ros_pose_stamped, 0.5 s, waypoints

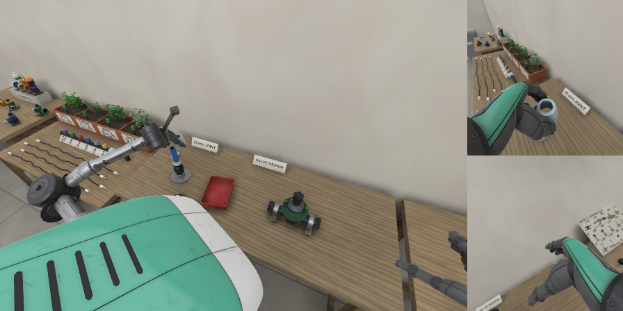R 441 -331 315, 61 70 -37, 79 -54 28, 96, tips 15 -12 123, 21 106 124, 4 106 125, -13 107 122, -28 104 102. L 462 443 221, 57 -6 -82, -11 -99 0, 42, tips 15 -17 124, 24 -73 125, 7 -75 125, -10 -42 56, -22 -41 51. Base. Camera 80 -144 748, 57 46 -68, 60 -80 -4
right_pose: {position: {x: 0.4407, y: -0.3311, z: 0.3154}, orientation: {x: -0.691, y: -0.454, z: -0.542, w: 0.153}}
right_gripper: {position: 0.0960}
right_thumb: {thumb_x: 0.0149, thumb_y: -0.0120, thumb_z: 0.1231}
right_index: {index_x: 0.0211, index_y: 0.1056, index_z: 0.1242}
right_middle: {middle_x: 0.0040, middle_y: 0.1063, middle_z: 0.1253}
right_ring: {ring_x: -0.0125, ring_y: 0.1067, ring_z: 0.1216}
right_little: {little_x: -0.0281, little_y: 0.1044, little_z: 0.1022}
left_pose: {position: {x: 0.4615, y: 0.4432, z: 0.2207}, orientation: {x: 0.951, y: -0.053, z: 0.303, w: 0.017}}
left_gripper: {position: 0.0423}
left_thumb: {thumb_x: 0.0149, thumb_y: -0.0167, thumb_z: 0.1242}
left_index: {index_x: 0.0239, index_y: -0.0732, index_z: 0.1252}
left_middle: {middle_x: 0.0067, middle_y: -0.0747, middle_z: 0.1253}
left_ring: {ring_x: -0.0103, ring_y: -0.0421, ring_z: 0.0562}
left_little: {little_x: -0.0218, little_y: -0.0412, little_z: 0.0510}
base: {forward: 0.0000, left: 0.0000, turn_left: 0.000}

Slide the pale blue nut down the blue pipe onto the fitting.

right_pose: {position: {x: 0.4409, y: -0.3313, z: 0.3153}, orientation: {x: -0.691, y: -0.453, z: -0.542, w: 0.153}}
left_pose: {position: {x: 0.4470, y: 0.4788, z: 0.1799}, orientation: {x: 0.953, y: -0.014, z: 0.303, w: 0.003}}
left_gripper: {position: 0.0273}
left_thumb: {thumb_x: 0.0153, thumb_y: -0.0290, thumb_z: 0.1223}
left_index: {index_x: 0.0227, index_y: -0.0674, index_z: 0.1244}
left_middle: {middle_x: 0.0065, middle_y: -0.0676, middle_z: 0.1243}
left_ring: {ring_x: -0.0106, ring_y: -0.0423, ring_z: 0.0560}
left_little: {little_x: -0.0211, little_y: -0.0404, little_z: 0.0516}
